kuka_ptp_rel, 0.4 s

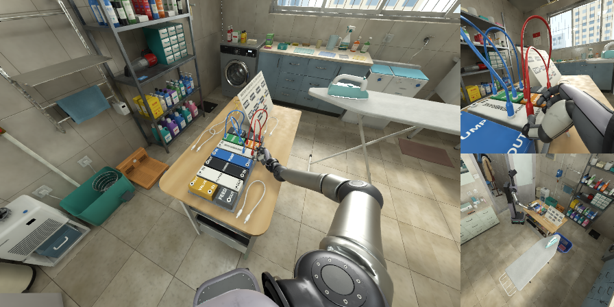R joints 61 65 80 79 -65 27 36, 611 -314 854, 66 57 -48, 72 -65 22, 14, tips 15 21 90, 14 58 92, 5 36 62, -8 34 55. Torso joints 792. Base. Head -18 48. Camera 126 -27 1464, 64 -21 -74, -31 -95 0

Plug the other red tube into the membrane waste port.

PTP_REL {A1 0.30, A2 1.19, A3 -0.13, A4 0.92, A5 -0.52, A6 -0.23, A7 0.45}
